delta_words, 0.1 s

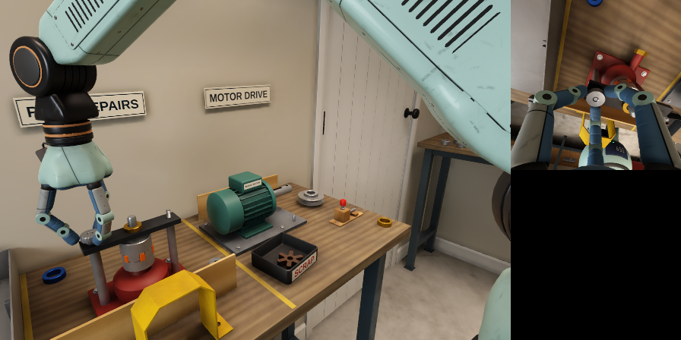R -271 239 417, -1 100 -1, 87 1 49, 30, tips 0 -23 146, 19 12 146, -20 11 146. Base. Camera 390, -1 31 95, 100 2 0

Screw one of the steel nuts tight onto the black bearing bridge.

R right 0 ccw 29t500500500i500500500m500500500 B500500500
